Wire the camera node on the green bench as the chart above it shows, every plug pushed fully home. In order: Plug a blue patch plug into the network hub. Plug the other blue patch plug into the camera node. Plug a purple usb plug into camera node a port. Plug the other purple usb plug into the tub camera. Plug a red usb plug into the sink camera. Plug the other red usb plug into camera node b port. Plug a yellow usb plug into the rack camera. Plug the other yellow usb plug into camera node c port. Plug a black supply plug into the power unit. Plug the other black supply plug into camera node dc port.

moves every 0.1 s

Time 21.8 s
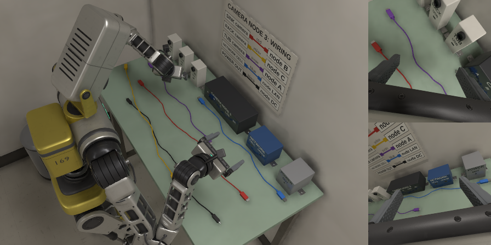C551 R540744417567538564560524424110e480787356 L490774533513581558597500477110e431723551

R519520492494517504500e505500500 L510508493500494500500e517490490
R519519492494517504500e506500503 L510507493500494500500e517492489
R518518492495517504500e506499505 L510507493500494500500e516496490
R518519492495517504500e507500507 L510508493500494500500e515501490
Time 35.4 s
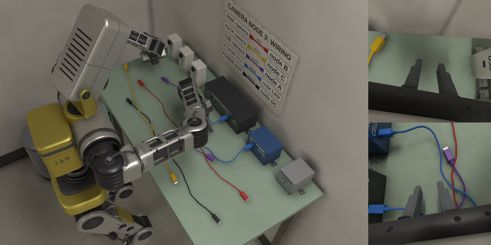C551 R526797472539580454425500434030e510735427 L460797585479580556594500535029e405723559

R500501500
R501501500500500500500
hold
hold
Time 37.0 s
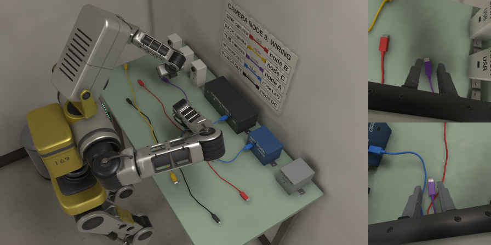C551 R527796449550581469447500415030e520719405 L479796559472581552588501547029e430725552

Re501507498 L502505499
hold
hold
R500500500
L500501500500499500500
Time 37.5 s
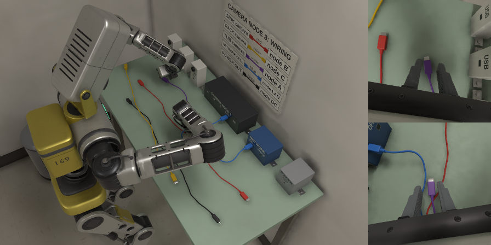C551 R528796449550581469448500415030e520721404 L479796559472581552588500547029e430725552

R503500498500499500500 L500504500500496500500
R506501496500498500500 L500509500500493499500
R510502493500496500500 L501514500500491499500
R514503490499495500500 L501516500500490500500
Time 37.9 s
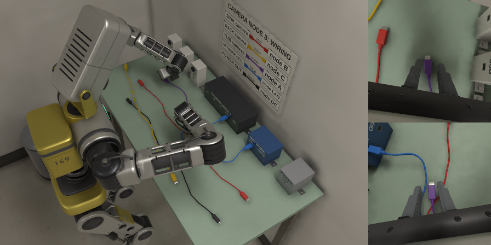C551 R530797447551581471450500413030e521721401 L479800559468581549584500555029e432728551

R516507488499496500500 L500513500500493500500
R515511489500496500500 L500509500
R511512492
R506512496500499500500
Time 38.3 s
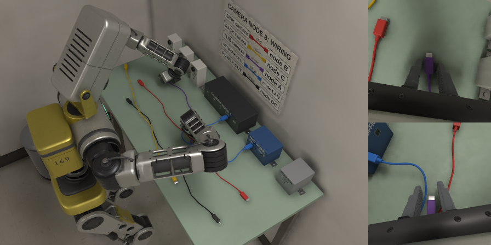C551 R536800443553581473455499411030e522722396 L479804559465581547580500560029e434731550

R502509499
R500506500
R498503501
R496501502
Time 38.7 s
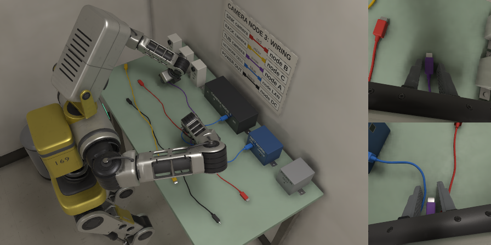C551 R537804442553581473455499410030e522724396 L479804559465581547580500560029e434731550

R493499505
R490499508
R487500510
R487500510
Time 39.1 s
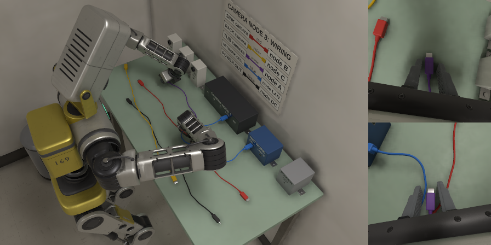C551 R533804445553581473455500410030e522724400 L479804559465581547580500560029e434731550

R489500508
R492500506
R494501504
R496500503
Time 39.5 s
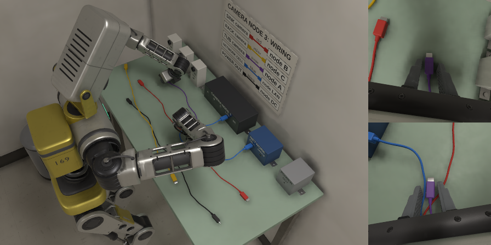C551 R528804448553581473455500410030e521725403 L479804559465581547580500560029e434731550

hold
hold
R501500500500500500470 L500500500500500500470
hold
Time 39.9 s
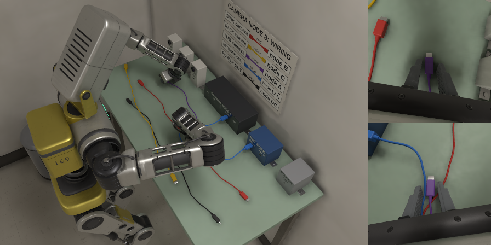C551 R528804449553581473455500410016e521725404 L479804559465581547580500560028e434731550

hold
hold
hold
hold
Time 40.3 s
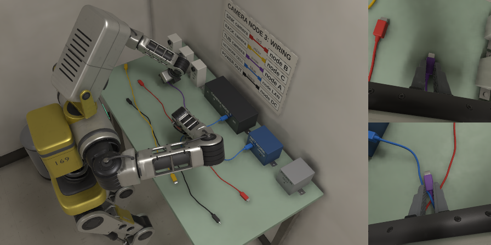C551 R528803449553581473455500411015e521725404 L479804559465581547580500560014e434731550

hold
hold
R500499500500499500500 L500499500500501500500
R499494501500497500500 L500497500500503500500
R499487504500494500500 L500494499500509500500e495491503
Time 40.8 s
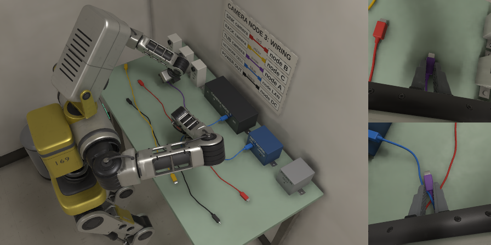C551 R528802449554581475458499409015e521724403 L479803559467581548582500557014e433730550

R498482508500492500500 L501491499500515500500
R496479514500490500500 L501488500500518500500
R493479518500489500500 L500487500500518500500
R492481522500489500500 L501487499499518500500
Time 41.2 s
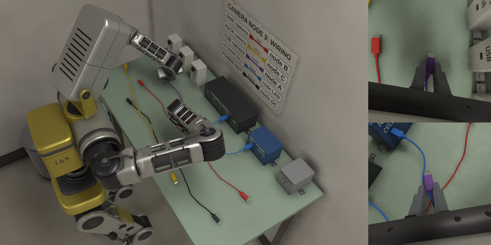C551 R526793456557580483473500404015e520719404 L479798559481581555595500533014e429725553

R491485525500489500500e495488513 L502487499500519500500
R491489526500488500500 L502487499500519500500
R490491527500488500500 L502487498500519500500
R489493529501489500500 L502487498500519500500
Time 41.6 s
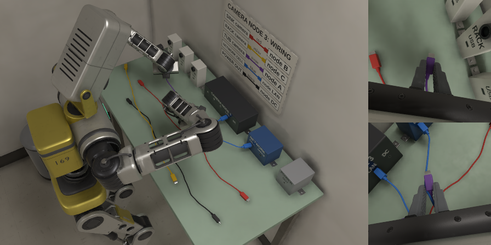C551 R523788466560580492489499401015e518715410 L480792558498581558600500504014e422722555

R486495531501488501500 L502488497500519500500
R482497533502486502500 L502488496500518500500e486492503
R488497529501488500500 L503490495500518500500e485491503
R492500528500489500500 L506493492500519500500
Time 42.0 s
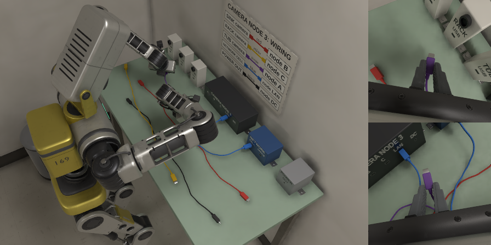C551 R517787480560580504507500400014e515715417 L482788556515581556597500475014e414718557

R491501528500489500500 L508496491500519500500
R491501528501489500500 L509499492500519500500
R492501529501489500500 L510503493500519500500
R492502529500488500500e492501514 L511506495500519500500
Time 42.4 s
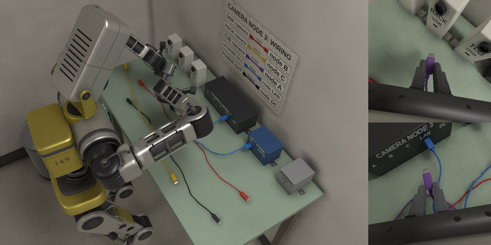C551 R514787491558580513522500402014e512717424 L485787553528581551587500451014e410718558

R493503529500488500500e491501515 L511507498499519500500
R495503529500489500500 L511507501499519499500
R496505529500489500500 L510508502500518499500
R498506529501489500500 L510508502500518500500
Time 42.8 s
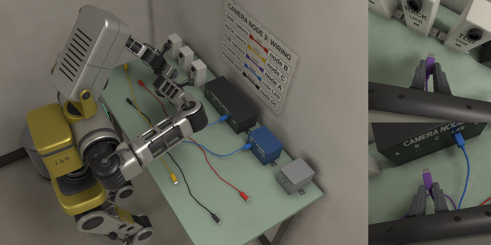C551 R511789504555580522539499408014e508718430 L490791553542581540570500428014e406720559

R501507528501489500500 L510507502500518500500
R503508526500491500500 L509507503500514500500
R504509523500494500500 L508507504500510500500
R505509518501497500500 L507506503500506500500
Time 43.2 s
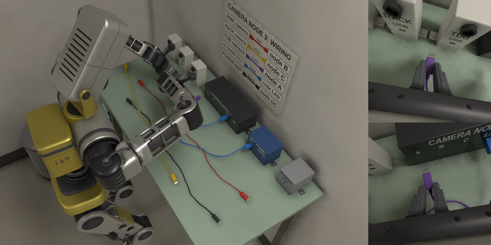C551 R512792515552581529550499414014e504723435 L494794554549582530552500415014e404721559

R505507513 L505504502
R504505508 L503502501
R503503504 L502501501
R501501502 L501501500
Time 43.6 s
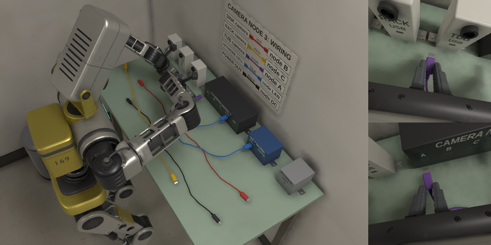C551 R514795519551580530551500414014e503726437 L496795555550581529551500414014e405721559

hold
hold
R500500500
hold
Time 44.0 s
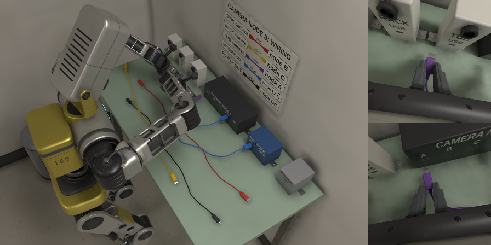C551 R514795520551580530551500414014e502726437 L496796555550581529551500414014e405721559

hold
hold
hold
hold
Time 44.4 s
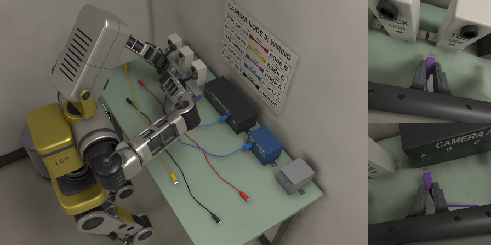C551 R514795520551580530551500414014e502726437 L496796555550581529551500414014e405721559

hold
hold
hold
R499500499497500505500
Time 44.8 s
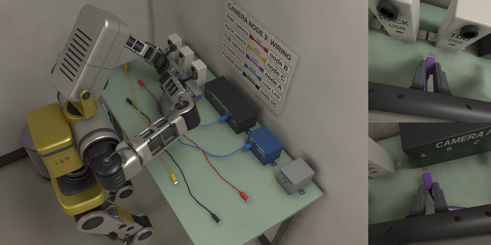C551 R514795520551580530551500414014e502726437 L496796555550581529551500414014e405721559

R498500499495500509500
R499500498494500510500
R498500498495500509500
R498500500497500506500
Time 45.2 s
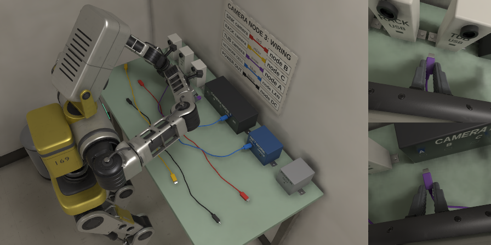C551 R513795519540589524551500414014e502727437 L496796555550581529551500414014e405721559

R500500500
hold
hold
R506499503500500499500
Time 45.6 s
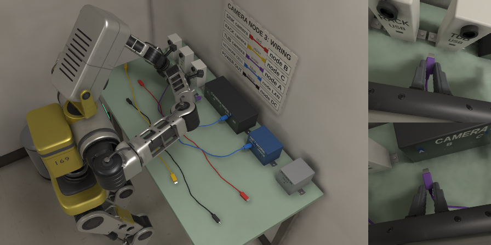C551 R514795519538590523551500414014e502727437 L496795555550581529551500414014e405721559

R512499505
R512500506500499499500
R510500505
R507500504
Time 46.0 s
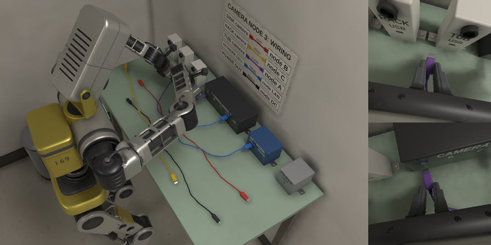C551 R518795521539589523552499414014e501728439 L496796555550581529551500414014e405721559

R506500504
R506500504
R506500504
R507500503501500499500
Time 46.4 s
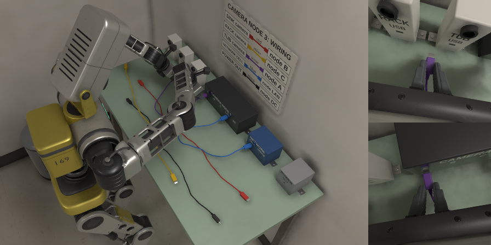C551 R520795523538590523552499415014e499729440 L496795554550581530551500414014e405721559

R509500504
R511500505501501498500
R512501505
R512501504
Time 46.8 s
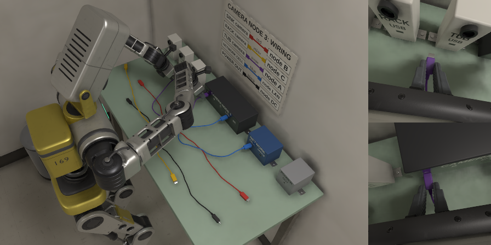C551 R521795524538590522551499414015e498730441 L496795554550581530551500414014e405721559

hold
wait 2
R506500501
R504500500502500498515
R503500499501500498500
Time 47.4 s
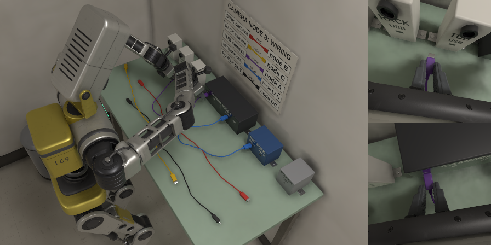C551 R522795524539589523552500414029e499730441 L496795555550581529551500414014e405721559

hold
hold
R500499500
R499495500
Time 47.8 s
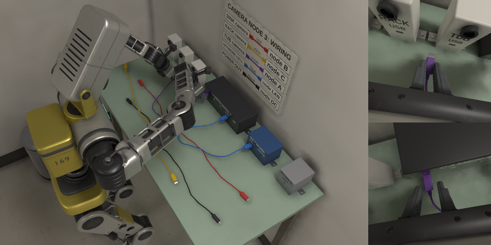C551 R522795524540589523552499414029e499730441 L496795555550581529551500414014e405721559

R497490498
R494486491
R494484481 L502500497
R498485466 L507500488
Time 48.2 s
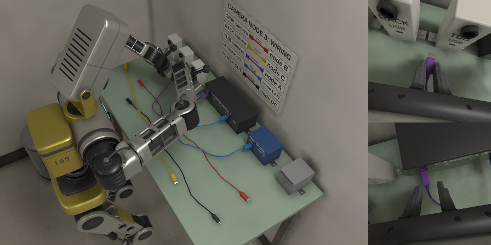C551 R520789520540588524552499414029e503725436 L496796554550581529551500414014e406721559

R503488455 L512500480
R506493461e521483467 L512500480
R505497475e512490478 L508500486
R502499489 L504500493
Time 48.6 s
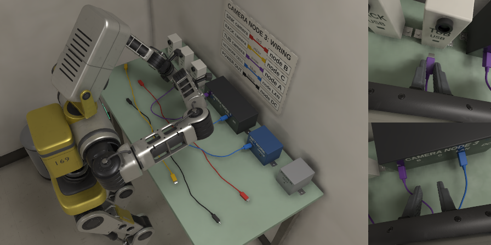C551 R522785504540588524552500414029e513718423 L501796547550581530551500414014e413721558

hold
hold
hold
hold
hold
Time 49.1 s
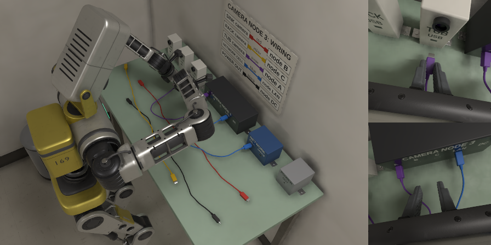C551 R522785503540588523551499414029e513718422 L501796546550581529551500414014e413721557

L506500504e504497499
L511501508500500499500e507496498
L512500508e507498498
R500500500 L509500506
